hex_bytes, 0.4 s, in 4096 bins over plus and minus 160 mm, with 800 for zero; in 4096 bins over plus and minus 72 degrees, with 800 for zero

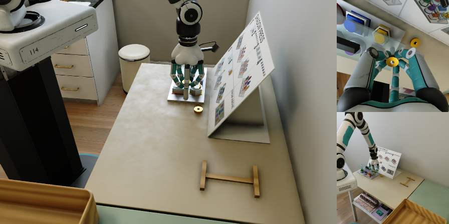R 58 554 862, 0 100 0, -63 0 -78, 26, tips 0 -21 146, 19 -7 146, 12 16 146, -4 22 147, -21 -7 147. Base. Camera 1418, -1 62 78, 100 1 0

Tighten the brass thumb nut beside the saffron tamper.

7F98057FF8007FAB16F0880080F80581B81081480C80180B7DD7E37FD800800800800800800
